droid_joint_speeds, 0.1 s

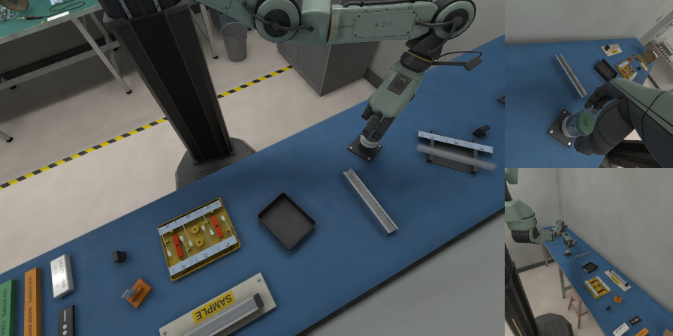R joints -68 57 36 -22 -110 118, 389 592 139, -15 11 -98, 55 -81 -17, 62, tips 20 15 149, 31 97 150, 8 96 150, -14 48 80. Torso joints 677. Camera 736 188 689, -48 2 -88, 22 97 -9

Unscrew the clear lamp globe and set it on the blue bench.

[0.02, 0.27, -0.57, 0.20, 0.10, 0.65, 0.54, 0.000, 0.000, 0.000, 0.000, 0.000, 0.000, 0.000, 0.000, 0.000, 0.000, 0.000, 0.000, 0.000]
